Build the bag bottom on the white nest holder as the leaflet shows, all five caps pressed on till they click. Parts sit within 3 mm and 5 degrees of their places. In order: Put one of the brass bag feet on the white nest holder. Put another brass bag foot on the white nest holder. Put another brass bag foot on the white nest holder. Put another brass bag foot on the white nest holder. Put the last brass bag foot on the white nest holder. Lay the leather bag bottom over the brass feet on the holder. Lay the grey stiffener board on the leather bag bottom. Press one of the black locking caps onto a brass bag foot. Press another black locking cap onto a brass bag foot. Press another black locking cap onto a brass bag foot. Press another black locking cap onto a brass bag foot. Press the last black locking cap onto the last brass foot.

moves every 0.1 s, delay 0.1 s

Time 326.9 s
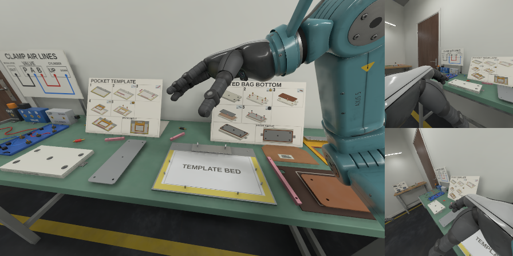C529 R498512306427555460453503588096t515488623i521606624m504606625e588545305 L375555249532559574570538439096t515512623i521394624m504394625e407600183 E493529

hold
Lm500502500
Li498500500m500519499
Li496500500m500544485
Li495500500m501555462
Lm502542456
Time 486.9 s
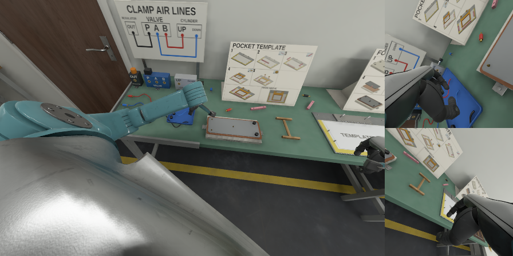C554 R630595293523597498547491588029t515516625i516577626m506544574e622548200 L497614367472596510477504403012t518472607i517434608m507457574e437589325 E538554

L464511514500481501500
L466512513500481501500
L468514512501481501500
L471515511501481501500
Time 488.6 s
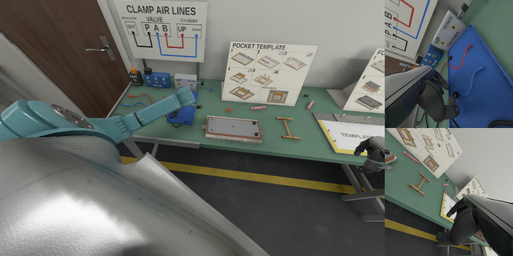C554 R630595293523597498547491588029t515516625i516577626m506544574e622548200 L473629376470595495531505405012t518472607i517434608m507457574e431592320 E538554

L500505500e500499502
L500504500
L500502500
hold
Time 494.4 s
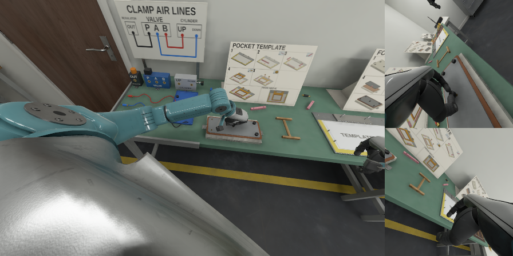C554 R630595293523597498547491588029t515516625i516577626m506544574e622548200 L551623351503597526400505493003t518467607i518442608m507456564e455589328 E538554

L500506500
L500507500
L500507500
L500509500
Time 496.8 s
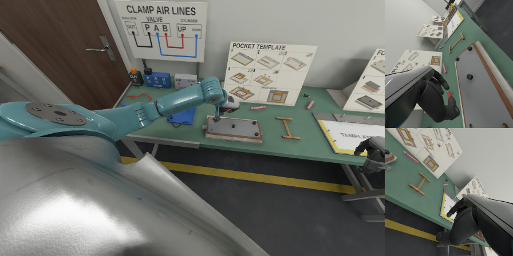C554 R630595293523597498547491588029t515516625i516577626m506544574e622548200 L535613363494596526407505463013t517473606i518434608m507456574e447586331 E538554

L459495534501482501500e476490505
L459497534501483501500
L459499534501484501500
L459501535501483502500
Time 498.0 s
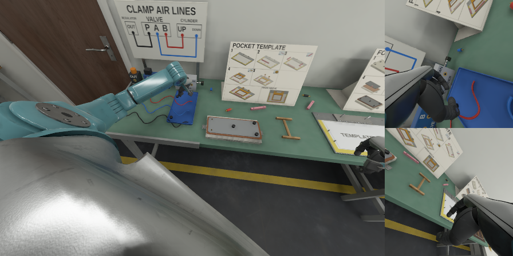C554 R630595293523597498547491588029t515516625i516577626m506544574e622548200 L485618404474595517455504411013t517473606i518434608m507456574e428579331 E538554

L477517520501486501500
L485517514501488501500
L491513508501491501500
L496507503
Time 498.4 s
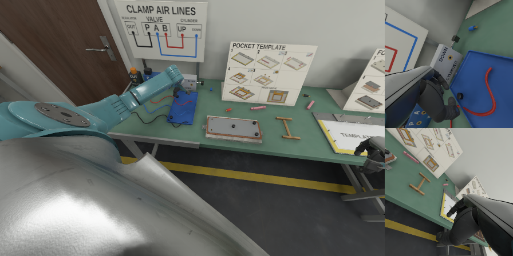C554 R630595293523597498547491588029t515516625i516577626m506544574e622548200 L476625412470595513473504404013t517473606i518434608m507456574e431580331 E538554

hold
hold
hold
L501504499
L501508499
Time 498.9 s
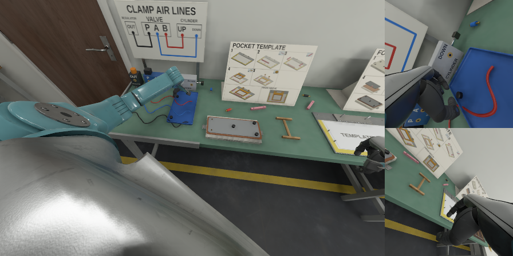C554 R630595293523597498547491588029t515516625i516577626m506544574e622548200 L475626412469594513475505403013t517473606i518434608m507456574e432581331 E538554

L501509499
L501507500
L500506500
L500505500501499500500
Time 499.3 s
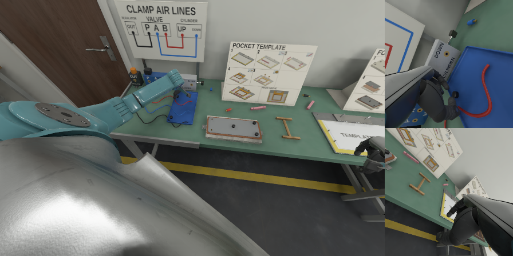C554 R630595293523597498547491588029t515516625i516577626m506544574e622548200 L476629412469594513475505403013t517473606i518434608m507456574e433582331 E538554

L500504500
L500503500500500500500
L500502500
hold
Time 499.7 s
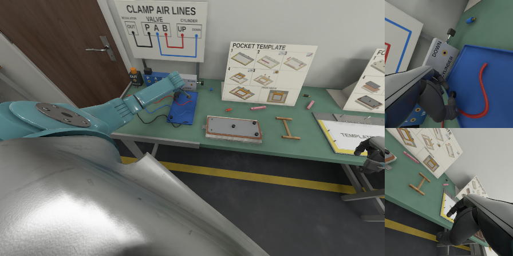C554 R630595293523597498547491588029t515516625i516577626m506544574e622548200 L476631412469594513475505403013t517473606i518434608m507456574e433583330 E538554

hold
Lt500497500i500503499
Lt500495500i500506500
hold
Li501505500
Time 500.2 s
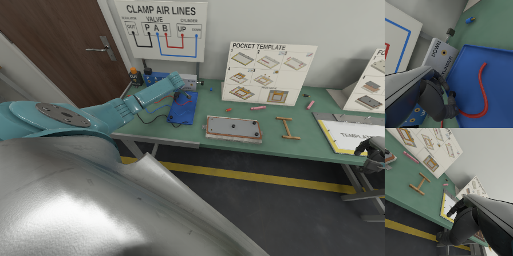C554 R630595293523597498547491588029t515516625i516577626m506544574e622548200 L476631412469594513475505403007t517469606i518439608m507456574e433583330 E538554

Lt501498500i501505500
Li501505500
Lt500497500i500505500
Lt500500499i500502499
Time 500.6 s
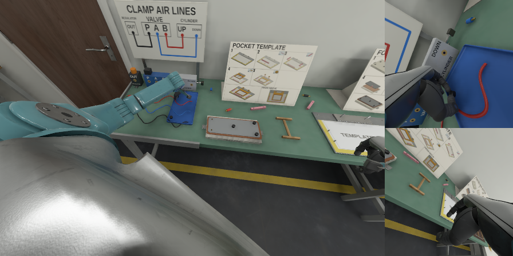C554 R630595293523597498547491588029t515516625i516577626m506544574e622548200 L476631412469594513475505403004t518468607i519442609m507456574e433583330 E538554

Lt500497498i500503497m500500498
Lt500495497i501505496m500500497
Lm500500497
Lt500494497i501507496m500500497
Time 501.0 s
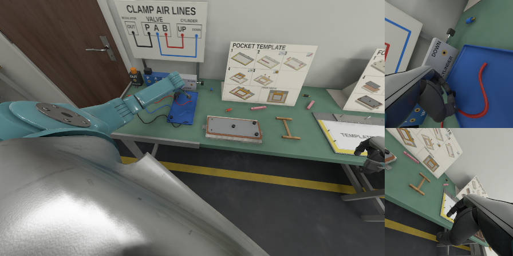C554 R630595293523597498547491588029t515516625i516577626m506544574e622548201 L476631412469594513475505403003t518467607i518442608m507456570e433583330 E538554

Lm500500497
Lm500500497
hold
Lm500500497
L500494500500501500500
L500482499500502500500
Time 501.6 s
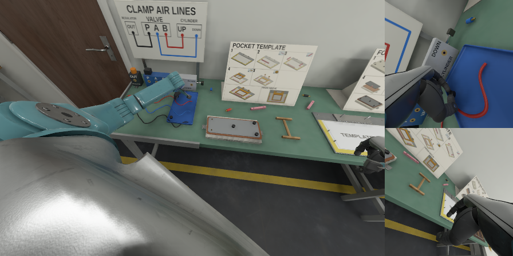C554 R630595293523597498547491588029t515516625i516577626m506544574e622548200 L476630412469594513475505403003t518467607i518442608m507456566e433582330 E538554

L505471494500506500500m500500497e488488504
L515465485499512499500
L523464476499517499500
L529466470499518499500m500499499
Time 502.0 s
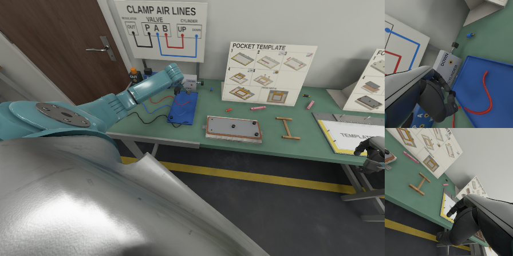C554 R630595293523597498547491588029t515516625i516577626m506544574e622548201 L480619408472595516463505407003t518467607i518442608m507456563e429579331 E538554

L532471467499518499500
L535477465499519499500
L536483463499519500500
L537489462499519500500
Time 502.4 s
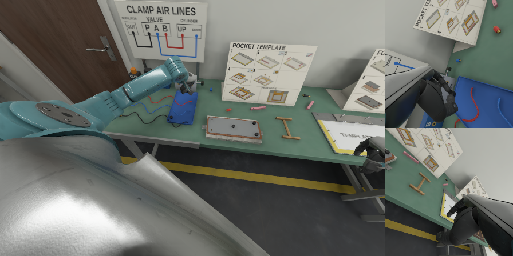C554 R630595293523597498547491588029t515516625i516577626m506544574e622548201 L496606392479595523437505423004t518467607i518442608m507455563e426577332 E538554

L537496462498519499500
L537502462498519499500
L536509464499519499500
L535515465499519499500
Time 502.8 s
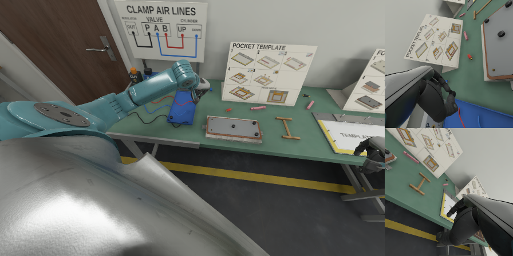C554 R630595293523597498547491588029t515516625i516577626m506544574e622548201 L512607376487595527418505443004t518467607i518442608m507455563e431580332 E538554

L531520468499518499500
L527523472499516499500
L520524479499514499500
L513522487499512499500
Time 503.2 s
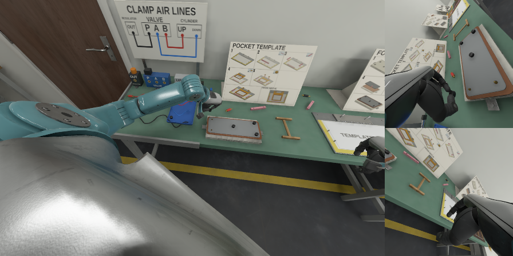C554 R630595293523597498547491588029t515516625i516577626m506544574e622548201 L523615366493596528408505462004t518467607i518442608m507455563e434584330 E538554

L507516493499509499500
L503508496
hold
hold
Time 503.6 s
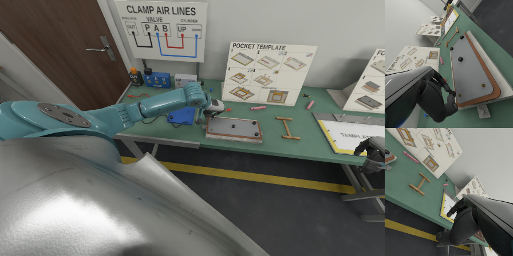C554 R630595293523597498547491588029t515516625i516577626m506544574e622548201 L526620363497596528404505472004t518467607i518442608m507455563e434585328 E538554

hold
L500503501
L500506500
L500507500
L500506500
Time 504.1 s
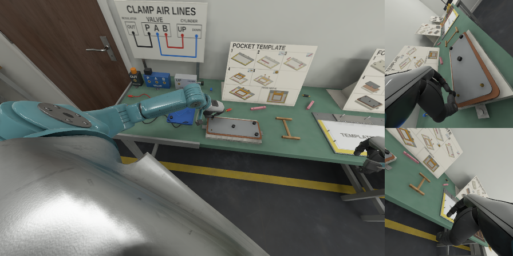C554 R630595293523597498547491588029t515516625i516577626m506544574e622548201 L526622363497596528404505472004t518467607i518442608m507455563e434586328 E538554

L500505500
L500504500
L500505500
L500506500
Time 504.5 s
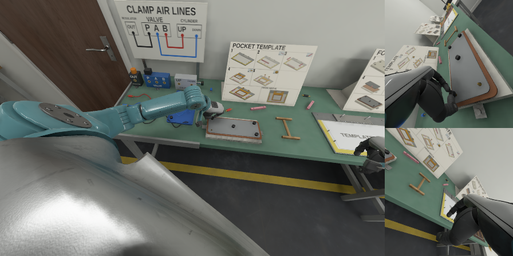C554 R630595293523597498547491588029t515516625i516577626m506544574e622548201 L526624363497596528404505472004t518467607i518442608m507455563e434586327 E538554

L499507500
L500507500
L499508500
L500510500
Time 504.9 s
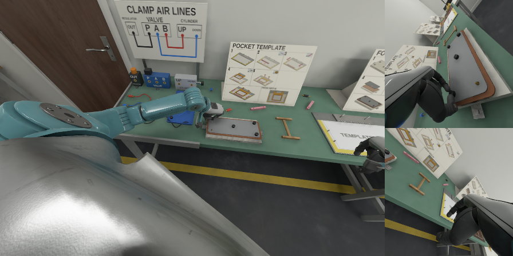C554 R630595293523597498547491588029t515516625i516577626m506544574e622548201 L526625363498596528404506472004t517467606i518441608m507455563e434587327 E538554

L500510500
Lt500497499i501506498
L500505500t500499500i500502500
L500501500t500501500i500499500
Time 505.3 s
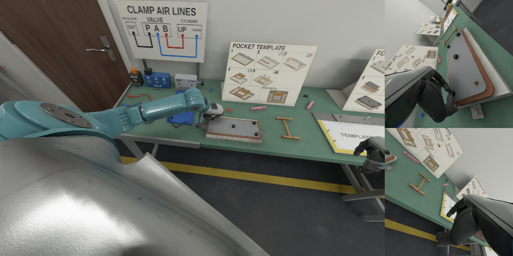C554 R630595293523597498547491588029t515516625i516577626m506544574e622548201 L526626363498596528404506472004t517467606i518441608m507455563e434587327 E538554

L500499501t500502500
L500498501t500503501i500498500
L500497500t500503501i500497500
Lt500504500i499494500m500501503
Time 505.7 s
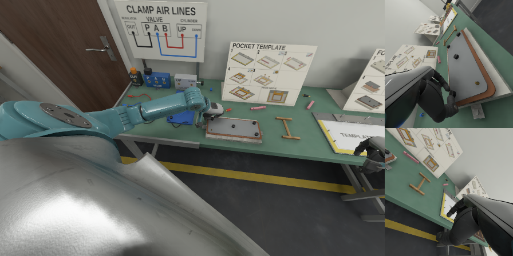C554 R630595293523597498547491588029t515516625i516577626m506544574e622548201 L526625363497596528404505472007t517469606i518440608m507455563e434587327 E538554

Lt500502500m500501507
Lm500501508
Lm499500506
L499493500t500501500i500499500m499500505
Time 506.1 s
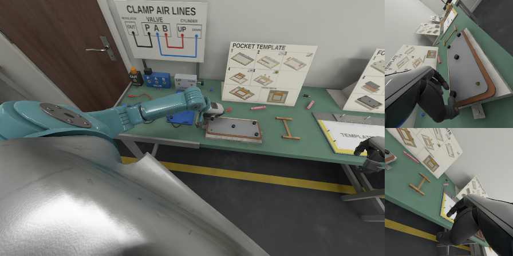C554 R630595293523597498547491588029t515516625i516577626m506544574e622548201 L526625363497596528404505472011t517472606i517434608m507457570e434587327 E538554

L499481500500499500500
L491472502500496500500m500500502
L477469503501491500500m500500501
L463475505501487500500e472484503
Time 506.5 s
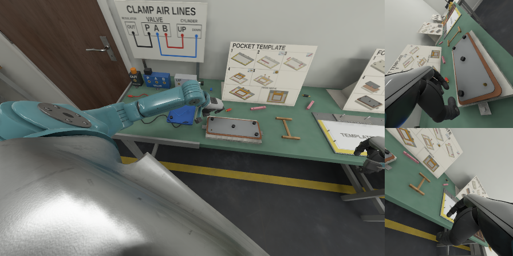C554 R630595293523597498547491588029t515516625i516577626m506544574e622548200 L521615363495596528406506465013t517473606i517433608m506457574e431583329 E538554

L452488506500486501500
L447501507500485501500
L445508508500485501500
L446513507500486501500
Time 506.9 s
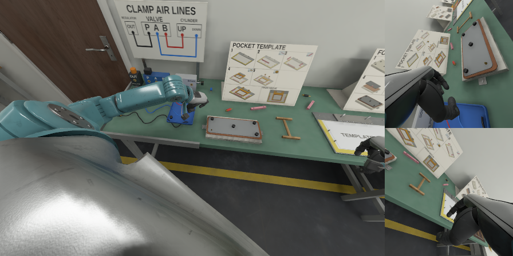C554 R630595293523597498547491588029t515516625i516577626m506544574e622548200 L499613366489596527416505446013t517473606i517433608m506457574e413574326 E538554

L447516508501487501500
L452518507501487500500
L458519506501488500500
L466519504500489501500
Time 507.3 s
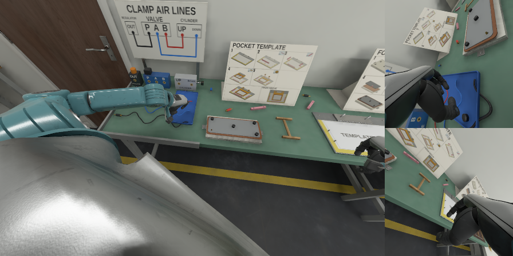C554 R630595293523597498547491588029t515516625i516577626m506544574e622548200 L481619369485595526426506433013t517473606i517433608m506457574e401565321 E538554

L475518503500490501500
L485513502500493501500
L493507501
L499502500500499500500
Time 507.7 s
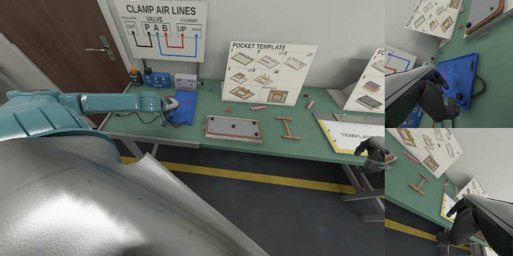C554 R630595293523597498547491588029t515516625i516577626m506544574e622548200 L471625370481595524434505425013t517473606i517433608m506457574e397562318 E538554

hold
hold
L499504501
L499508501
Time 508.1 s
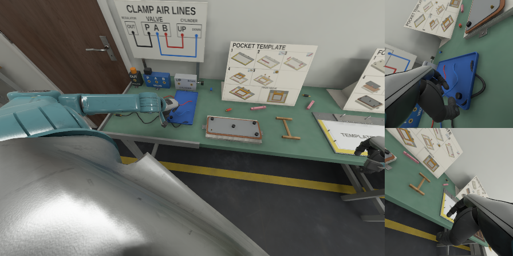C554 R630595293523597498547491588029t515516625i516577626m506544574e622548200 L471625370481595523435505424013t517473606i517433608m506457574e397562318 E538554

L500509501
L500508501
L500507500
L500505500
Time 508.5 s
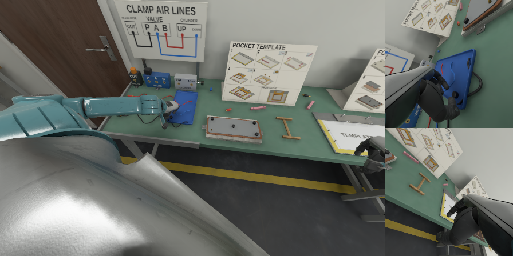C554 R630595293523597498547491588029t515516625i516577626m506544574e622548200 L471629370481595523435505424013t517473606i517433608m506457574e397565317 E538554

L500504500
L500503500
L500502500
hold
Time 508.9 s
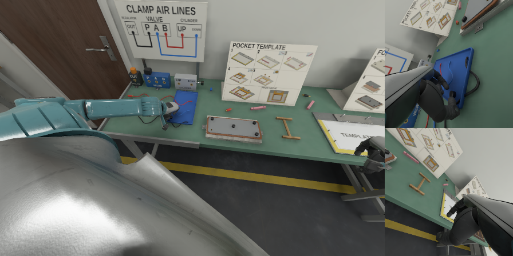C554 R630595293523597498547491588029t515516625i516577626m506544574e622548200 L471631370481595523435505424013t517473606i517433608m506457574e398566316 E538554

hold
Lt500497500i500503500
Lt501495500i501505500
Li501505500
Lt500497500i500505500
Li500505500
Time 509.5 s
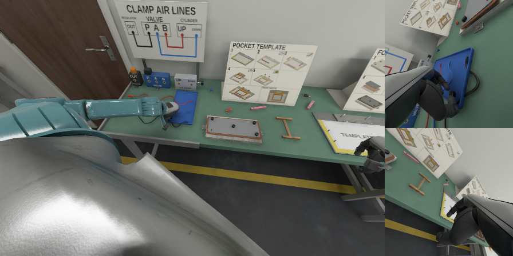C554 R630595293523597498547491588029t515516625i516577626m506544574e622548200 L471631370481595523435505424007t518469606i518437608m506457574e398566316 E538554

Lt500499500i501505500
Lt500498500i501506500
Lt500499500i500501499
Lt500499499i500502498
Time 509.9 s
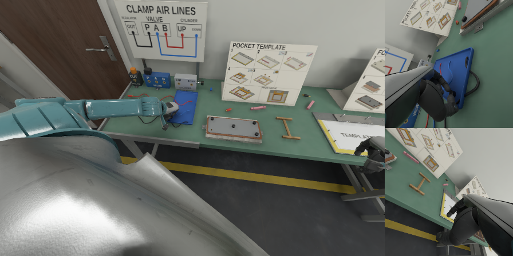C554 R630595293523597498547491588029t515516625i516577626m506544574e622548200 L471631370481595524435505424003t518468607i519442609m506457574e398566316 E538554

Lt501496497i501504497m500500497
Lt501495497i501506497
Lm500500497
Lt500494497i501507497m500500497
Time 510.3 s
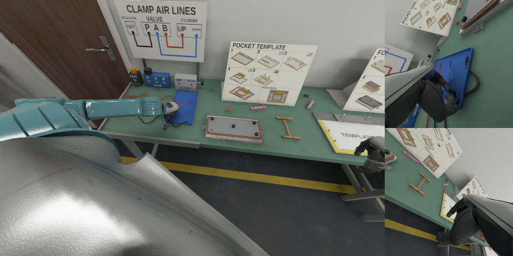C554 R630595293523597498547491588029t515516625i516577626m506544574e622548200 L471631370481595523435505424003t518467606i519442608m506457572e398566316 E538554

Lm500500497
Lm500500497
hold
L500494500m500500497
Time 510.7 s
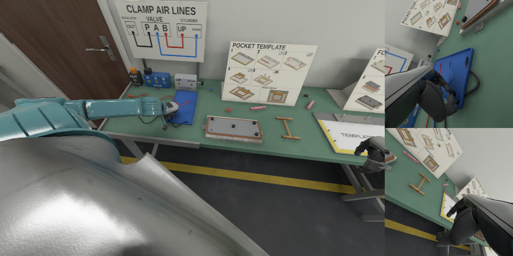C554 R630595293523597498547491588029t515516625i516577626m506544574e622548200 L471631370481595523435505424003t518467607i518442609m506457568e398566316 E538554

L500484500
L504472499500503500500
L512465495500507500500i501507496m500499498
L523466489499511500500
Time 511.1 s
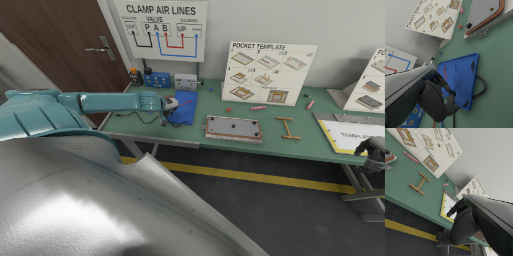C554 R630595293523597498547491588029t515516625i516577626m506544574e622548200 L472622370482595524432506426003t518467607i518442609m506457565e397561318 E538554

L534473484499513500500
L541483480499514500500m500499498
L545491479499515499500
L547497478498515499500
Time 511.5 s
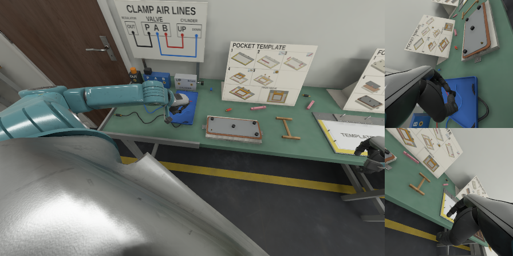C554 R630595293523597498547491588029t515516625i516577626m506544574e622548200 L489612361487596526418505443004t518467607i518442609m506455563e404566323 E538554

L547501478498515499500
L546504479499514499500
L544507479499514499500
L541509481499514499500
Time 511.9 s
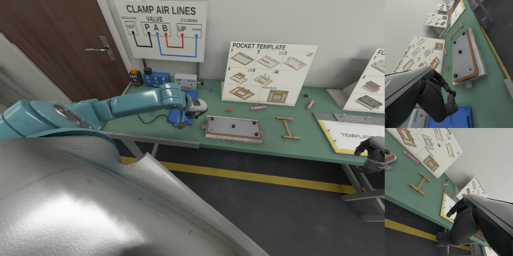C554 R630595293523597498547491588029t515516625i516577626m506544574e622548200 L507613354493596527409505459004t518467607i518442609m506455562e415577325 E538554

L536510483499513499500
L528511487499511499500
L520513490499510499500
L512510494500508499500
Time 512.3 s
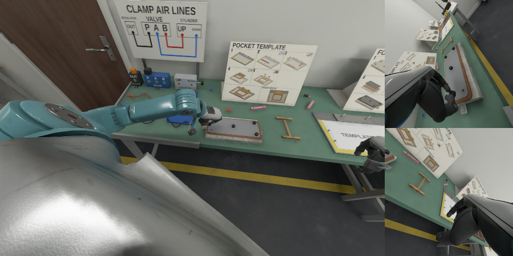C554 R630595293523597498547491588029t515516625i516577626m506544574e622548200 L522618346499597526403505477004t518467607i518442609m506455562e428585326 E538554

L505505498
hold
L500500500
hold
L500500500
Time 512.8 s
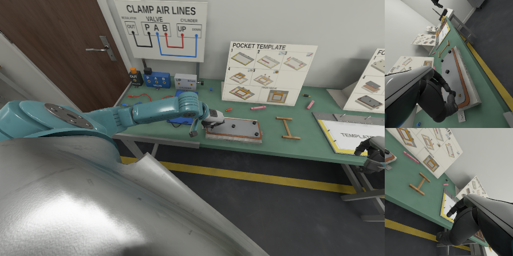C554 R630595293523597498547491588029t515516625i516577626m506544574e622548200 L523620346500597526402505481004t518467607i518442609m506455562e428586326 E538554

L500503499499500500500
L499506499
L499507499
L500506500
L500505500
